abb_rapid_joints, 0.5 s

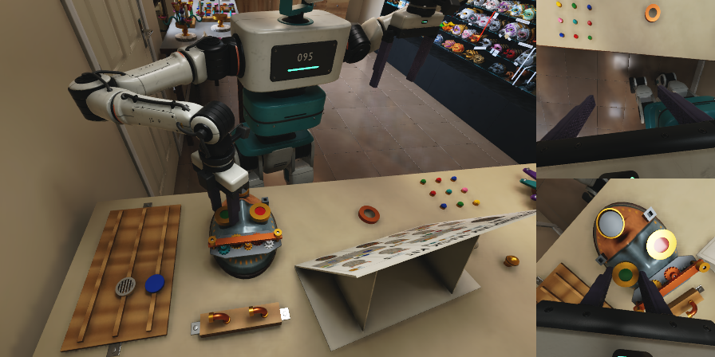R joints 84 69 -80 116 90 -95 -70, 400 -319 105, 0 0 -100, 90 45 0, 53. L joints 154 60 -110 127 -43 102 -114, 260 240 313, 0 0 -100, 0 -100 0, 128. Torso joints 381. Base. Camera 791 -383 610, -65 29 -70, 38 93 4
T_ROB_R: MoveAbsJ [84.2,68.7,-79.8,115.6,90.2,-95.1,-69.8], vmax, fine, tool0;
T_ROB_R: g_MoveTo 52.9;
T_ROB_L: MoveAbsJ [154.3,60.2,-109.6,126.8,-43.2,101.7,-113.9], vmax, fine, tool0;
T_ROB_L: g_MoveTo 128.0;
Set_torso [381.3];
Set_base [0.0,0.0,0.0];

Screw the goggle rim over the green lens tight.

T_ROB_R: MoveAbsJ [86.0,68.8,-81.8,115.6,90.6,-94.6,-35.1], vmax, fine, tool0;
T_ROB_R: g_MoveTo 43.0;
T_ROB_L: MoveAbsJ [154.4,60.1,-109.6,126.7,-43.1,101.8,-113.9], vmax, fine, tool0;
Set_torso [380.5];
Set_base [-0.1,-0.1,0.0];
